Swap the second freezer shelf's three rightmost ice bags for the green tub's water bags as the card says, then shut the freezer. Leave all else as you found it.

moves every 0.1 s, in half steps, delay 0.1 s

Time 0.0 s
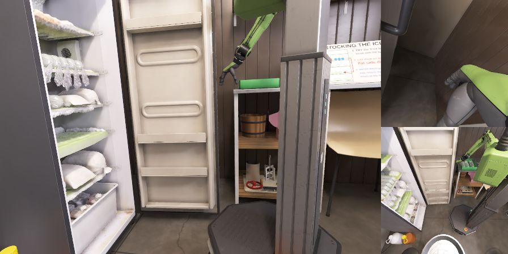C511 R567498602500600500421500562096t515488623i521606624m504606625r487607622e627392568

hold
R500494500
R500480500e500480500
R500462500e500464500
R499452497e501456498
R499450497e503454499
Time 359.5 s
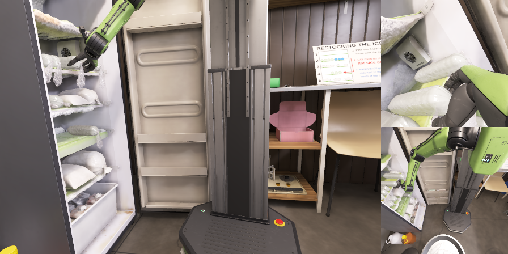C511 R366470506408537512515505599057t515510624i521583626m504583626r486564619e443400504

Rr501496499
Rr501496499
Rr501497499
Rr500497499
Rr500497500
Rr500497500
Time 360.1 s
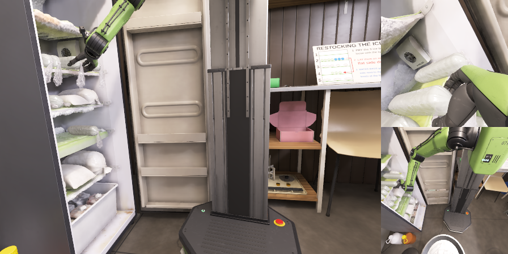C511 R366470506408537512515505599057t515511624i521583626m504583626r487559617e443400504

Rr501497500
Rr501496499
Rr501496499
Rr500496499
Rr500496499
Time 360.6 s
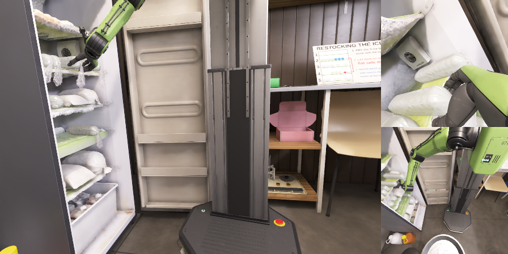C511 R366470506408537512515505599057t515511624i521583626m504583626r488553616e443400504

Rr500496498
Rr501496498
Rr501496498
Rr501497499
Rr500497499
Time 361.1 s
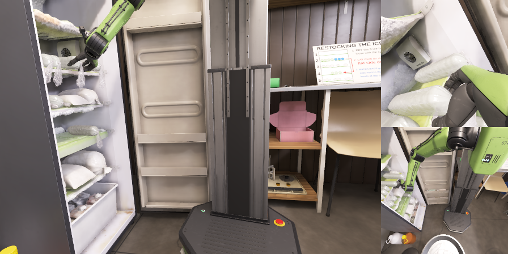C511 R366470506408537512515505599057t515511624i521583626m504583626r489548614e443400504

Rr500497499
hold
hold
hold
R500498500
R500496500
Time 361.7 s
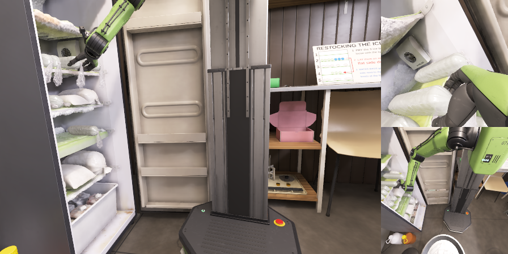C511 R366470506408537512515505599057t515511624i521583626m504583626r489544613e443400504

R498494501502500501500
R498494501
hold
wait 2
Rt501508500i501495500m500497500
Rt500507501i502498501m499498501
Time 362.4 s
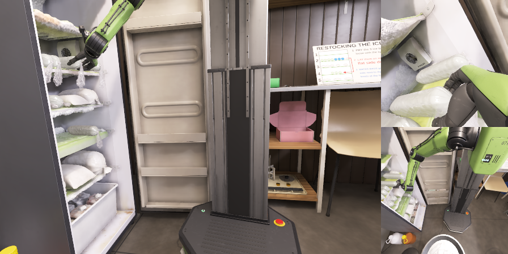C511 R366469506408537513515504599052t515514624i521581626m504582626r489544613e443399504

Rt500507501i501498501m499498501
Rt500506501i501498501m500498501
Rt501508500i500496500m500497501
Rt501508500i500496500
Rt501510499i500496500m500496500
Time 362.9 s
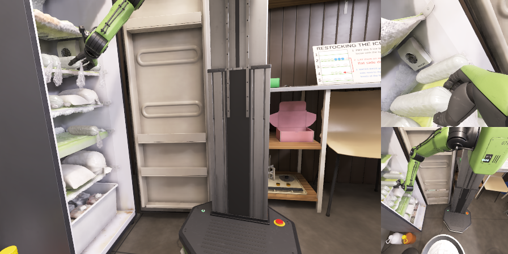C511 R366469506408537512515504599042t516521626i522577627m503578627r489544613e442399504

Rt500510499i500496500m500496500
Rt499510499m500496500
Rt499510499i499496500m500496500
Rm500495500
Rm501495499r500499499
hold
R501498502r501498499
R501496502502500501500
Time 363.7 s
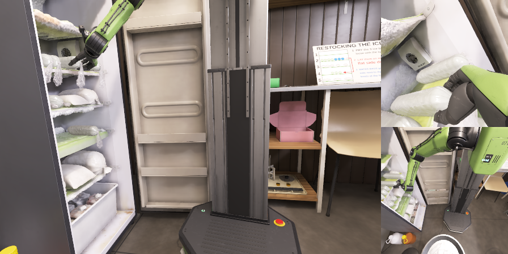C511 R366469506408537512515504599038t515522626i522576627m504574627r489544612e442399504

R499496502
R499494502502500501500r500501500
R499492502
R497490503502500501500
R497490503504500501500
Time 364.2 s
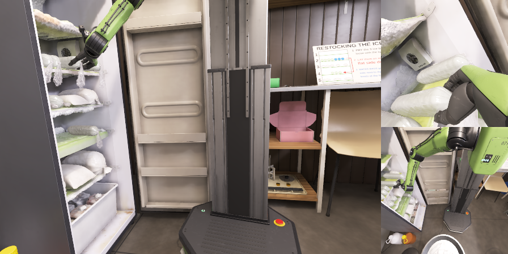C511 R366469506408536512515503599038t514522626i521576627m504574627r489544612e442399504

R497488503
R497486503503500503500r500501501
R497484505503500503500
hold
R497486503r499500500
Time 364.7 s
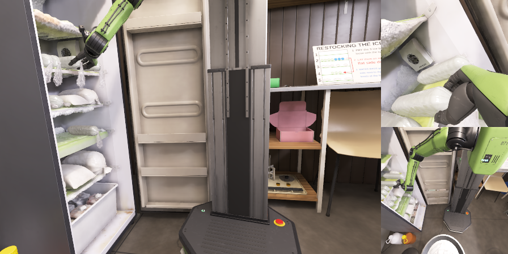C511 R365467506407535513515501599038t514522626i521577627m504574627r489544613e442397504

Rr500499500
hold
hold
hold
R504498499r500499499
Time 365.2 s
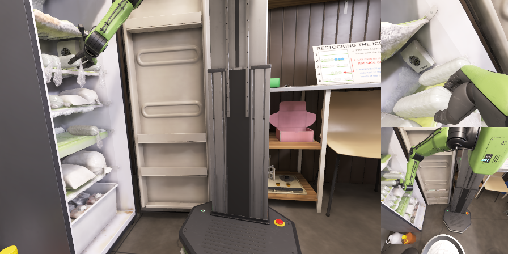C511 R365467506407535513515501599038t514522626i521577627m504574627r489544613e442398504

R506496498
R506498498
R504498499
hold
hold
Rt498493500i500502500m500504500r500504503
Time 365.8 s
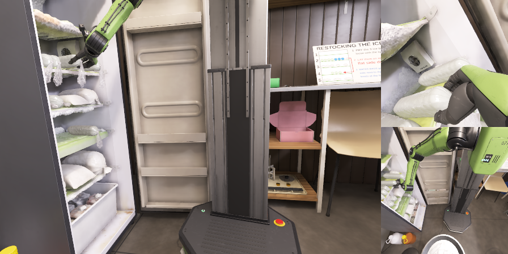C511 R366467506407535513514501599038t514522626i521577627m504574627r489543612e442398505

Rt498491500i500504500
Rt499490500i500504500r500504503
Rt499492499r499504503
Ri500499500m500499500
Rt499499499i500498500
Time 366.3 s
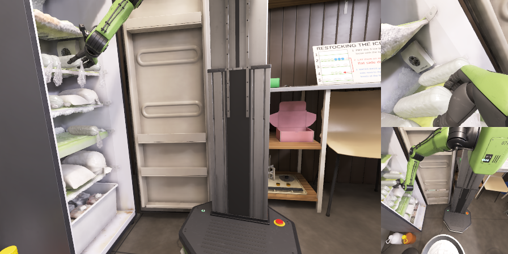C511 R366467506407535513514501599054t513511625i521581627m504578628r489548617e442398505

Ri500495500m500497500
Ri500495500m500496500r500500501
Rt500501500i500494500m500496500
Rr501499500
Rm500499499r501499499
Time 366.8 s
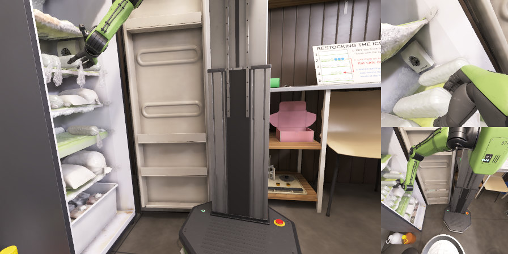C511 R366467506407535513515501599048t512512625i521576627m504575628r489547617e442398505

Ri500499499m500501499
Ri500501500m500502500r500501499
Ri500505500m500503499r499502500
Ri500506500r499503500
Ri500505500m500503499r499502501
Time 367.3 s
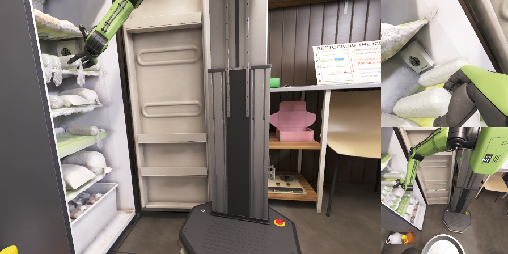C511 R366467506407535513515501599051t512512625i521580627m504577626r489549616e442398505

Ri500501500m500503499r500500501
Ri500499500m500503499r500498500
Ri500498500m500503499r501497500
Rm500503500r501497499
Rr501496498
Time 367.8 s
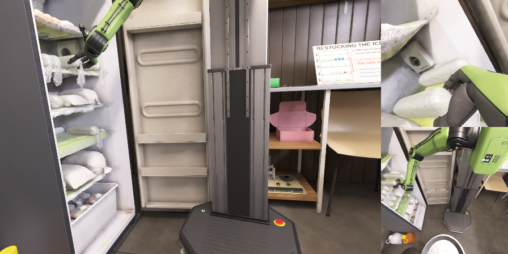C511 R366467506407535513514501599054t512512625i521581627m504581625r489548617e442398505

hold
Rm500501500r500498498
Rr500500499
Rr500502500
Rr500503501
Rr499503501
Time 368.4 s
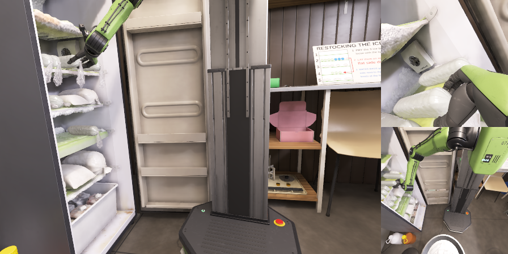C511 R366467506407535513514501599054t512512625i521581627m504583625r489548616e442398505

hold
R500502500r499500500
Rr500497500
Rr501498500
R502502499r501497500
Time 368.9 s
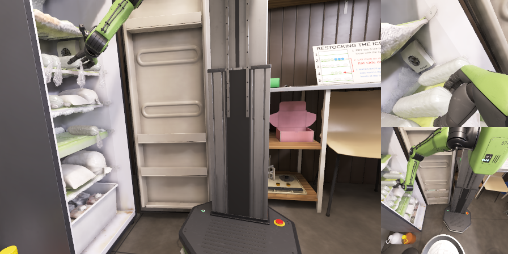C511 R366467506407535513515501599054t512512625i521581627m504583625r488548617e442398505

Rr501497498
Rr501496498
R499502498500500500500r501498498
hold
R502502499r500501500
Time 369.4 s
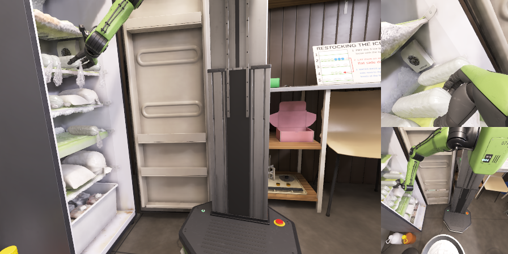C511 R366468506408536513515502599054t512512625i521581627m504583625r490546616e442398504

Rr499503500
hold
Rr499502500
R500502500498500501500
Rr500498500
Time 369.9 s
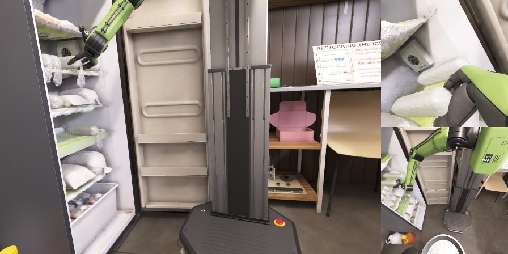C511 R366468506408536513515502599054t512512625i521581627m504583625r488549616e442398504

hold
Rr501498500
R501500498r501498500
Rr501497500
R502502499
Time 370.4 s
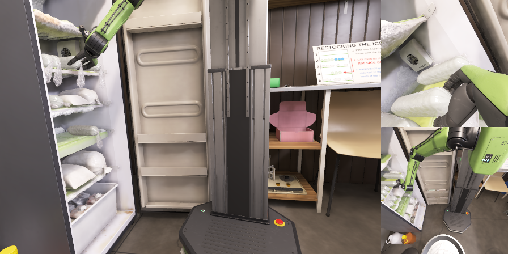C511 R366468506408536513515503599054t512512625i521581627m504583625r489547617e442399504

Rr500498498
Rr499500499
Rr499502500
Rr499502500
R500502500r500503500
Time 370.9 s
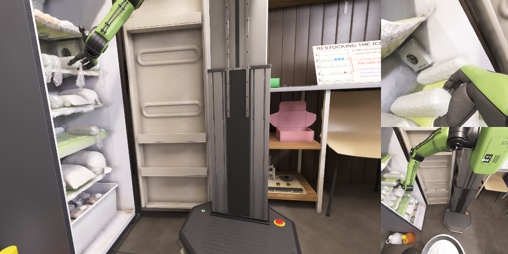C511 R366468506408536513515503599054t512512625i521581627m504583625r488547616e442399504

R500502500500500500500
Rr500501500
Rr501499500
R501502498
hold
R500502500r500499500
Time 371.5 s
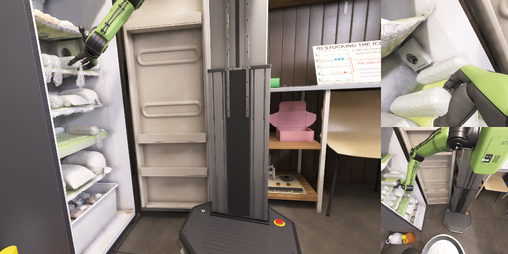C511 R366469506408537513515503599054t512512625i521581627m504583625r489548616e442399504

hold
R500502500498500501500
Rt500503500i500501500
Rt501505499i500502499
Rt501505499
R500502500i500502499
Rt500502500
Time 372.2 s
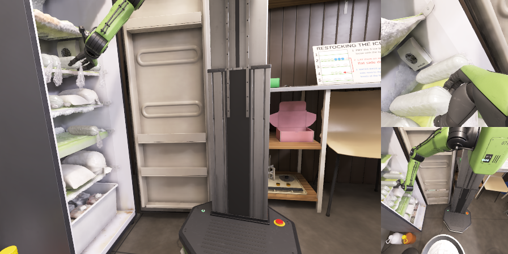C511 R366469506408537513515504599050t513517624i521582626m504583625r489548616e443399504

hold
R502500499
hold
R502502499
hold
hold
hold
R500502500
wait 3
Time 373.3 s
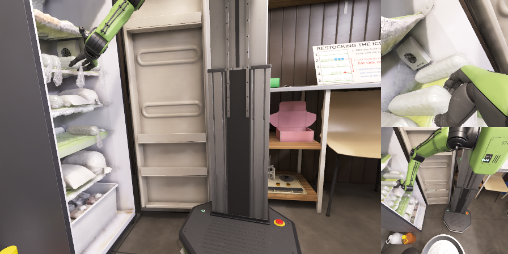C511 R366470506408537513515504599049t513519624i521583626m504583625r489548616e443400504

Rt502488500i500503499m500504500r498535506
Rr499536506
Rt502490500m500503500
Rr500512500
Rr500506499
hold
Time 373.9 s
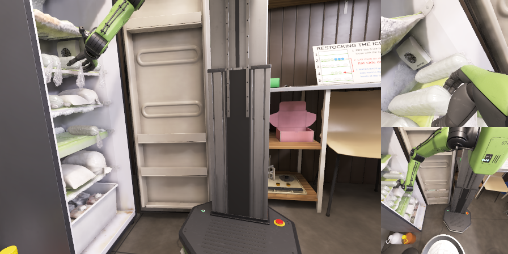C511 R366470506408537513515504599064t515507625i521586625m504587625r488585622e443400504

hold
hold
R494498502500498500500
R487496506
R483496507501498502500
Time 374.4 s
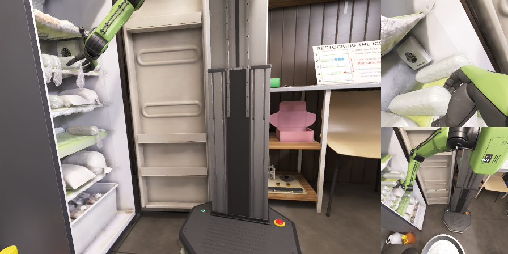C511 R365470507408537512515504599064t515507625i521586625m504587625r488587621e442399504

R483496507500498500500
R483496507500496500500
R483496507
R483496507
R484498503
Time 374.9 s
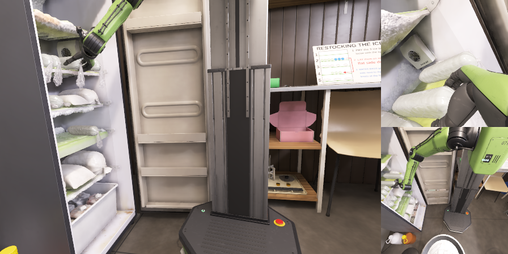C511 R360469508408537510513504599064t515507625i521586625m504587625r488587621e441399503

R484498503
R484498503
hold
hold
R494498502t500504500i500495500m500496500r500495500
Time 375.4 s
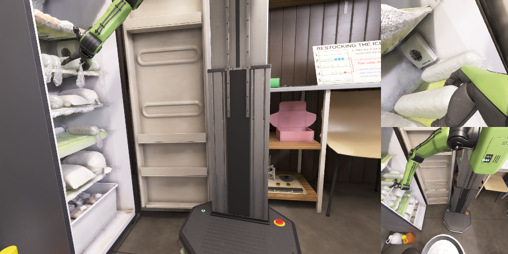C511 R358469509408537510513505599064t515507625i521586625m504587625r488587621e441400502

R494496502501498502500t500505500i500494500m500495500
Ri500494500m500495500r500494501
R496494499t500504500i500495500m500495500r500495501
R496492499t500504500i500495500m500495500r501495501
R496492499502498501500t500504500i500495500m500495500r501495500
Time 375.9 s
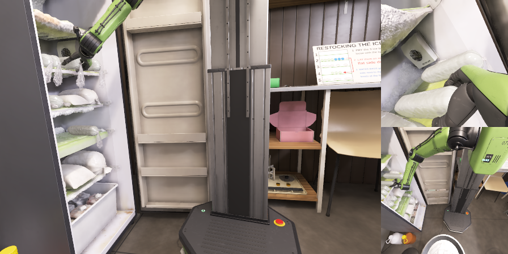C511 R358468509408537510513504599049t515514625i521577625m504578625r487579621e441399502

R494492500t500504500i500495500m500495500r501495500
R494492500t500504500i500496500m500495500r500495500
R496492499t500504500i500496500m500495500r500496501
R498494499501498502500t499500500i500501500m500495500r500496501
R498494501502498501500t500499500m500495500r500496501
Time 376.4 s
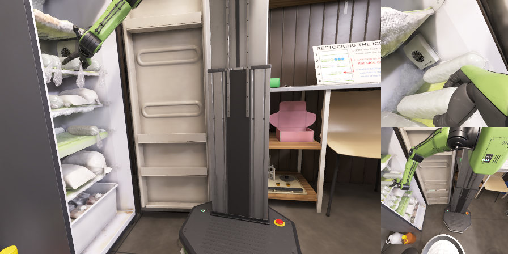C511 R357467509407536510512503599042t515516625i521574625m504573626r487572621e441398502

R498494499t501508499i500496500m500498500
R498492499t502524495i499488498m500495498
R498492499501500502500t504537489i499481495m501491496r500496499
R498492499503500503500t504537488i499481495m501489496r501495499
R498492501t505538487i499479494m501487495
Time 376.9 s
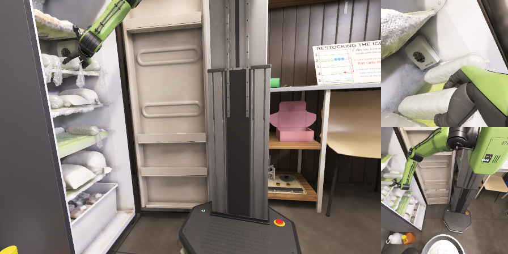C511 R357466509407536511512502599038t514519624i521572625m504572625r487569622e440398502

Rm501487496r501495499
Ri500479494
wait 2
R500494500501500502500t502520496i499489498m500493498r500497499
R500496500t499500500i499500500m500499500r500499500
R500500500500500500500t500499500i499502500m500501500r500502500
R500502500498500501500t500498500i500503500m500503500r500503500
R499504498t501497500i500504500m500504500r500505500
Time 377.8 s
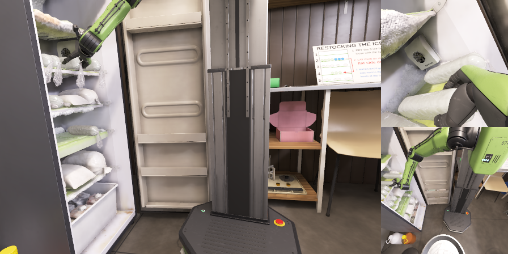C511 R357466509407536510512503599042t514516625i520574625m503574626r487571622e440398502

Rt501493500i500507500m500508500r501508500
R500502500t501492500i500508500m501508500r501510500
Rt501495500i501505500r501513500
Rt500499500r500513500
Rt500501500r500511500
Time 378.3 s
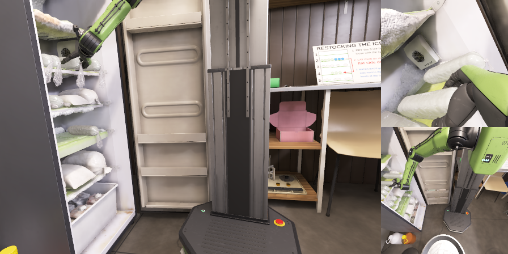C511 R357467509407536510512503599058t515509625i521582625m504583626r488584621e441398502

hold
hold
R504504501r500501500
R512508499498500501500i500501500r500500501
R518510497r500497501
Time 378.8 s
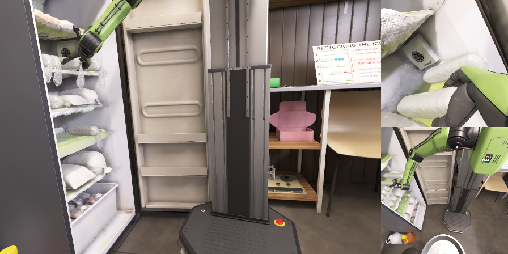C511 R359468508408537510513504599057t515510625i521583625m504583626r488589621e441399503

R520508496498500501500r500495501
R522506496r500495500
R520506496500500500500
R517506495
R515506496500500500500
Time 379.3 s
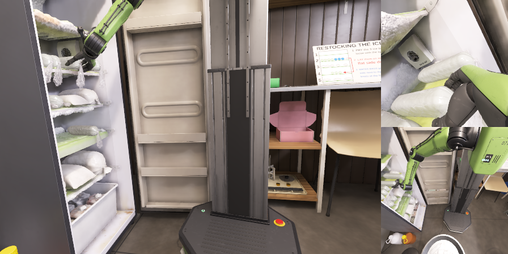C511 R363470508408537510513505599058t515510625i521583625m504583626r488584622e442399504

R512504497
hold
hold
hold
R500500500r499495500
Rr498498501
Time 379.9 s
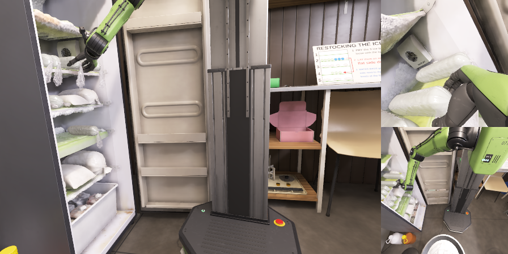C511 R365470507408538510513505599058t515510625i521583625m504583626r488583622e442399505

Rr498495500
Rr499494499
Rr499494499
Rr499495499
Rr499495499
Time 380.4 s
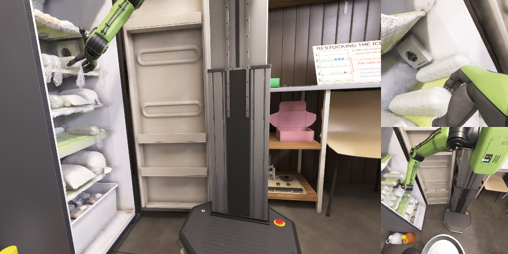C511 R365470507408538510513505599058t515510625i521583625m504583626r486576621e442399505

Rr500495499
Rr501495499
Rr501495499
Rr501495499
Rr500495499
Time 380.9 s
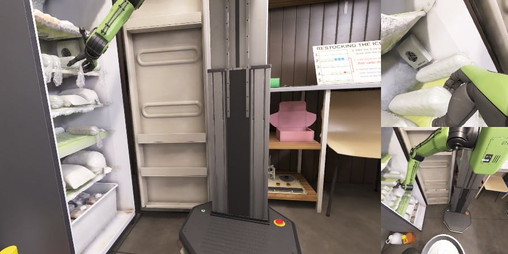C511 R365470507408538510513505599057t515510625i521583625m504583626r486568620e442399505

Rr500496499
Rr500496499
Rr501496499
Rr501496499
Rr501496499
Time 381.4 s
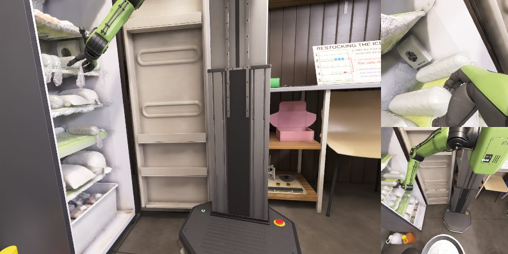C511 R365470507408538510513505599057t515510625i521583625m504583626r487561618e442399505

Rr500496499
hold
Rr500497499
Rr501497499
Rr501497499
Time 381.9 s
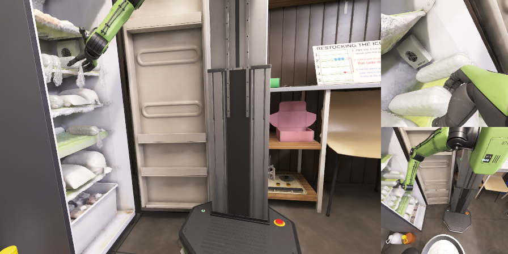C511 R365470507408538510513505599057t515510625i521583625m504583626r488555616e442399505

Rr501497499
Rr500497499
Rr500497499
Rr500497499
Rr501497499
Rr501497499
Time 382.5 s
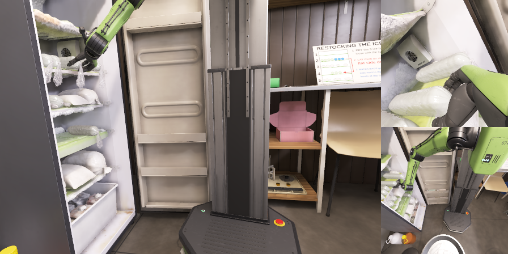C511 R365470507408538510513505599057t515510625i521583625m504583626r488550615e442399505

Rr501497499
Rr500497499
Rr500497499
Rr500497499
Rr500497499
R500498500
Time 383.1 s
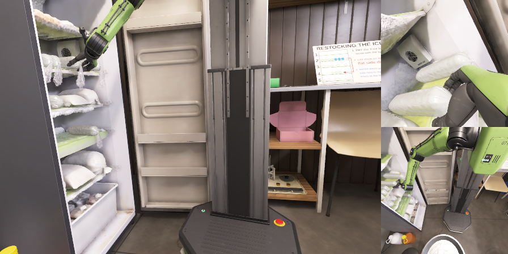C511 R365470507408538510513505599057t515510625i521583625m504583626r489546613e442399505

R500496500
R500496500
R500496500502500501500
R500496500
hold
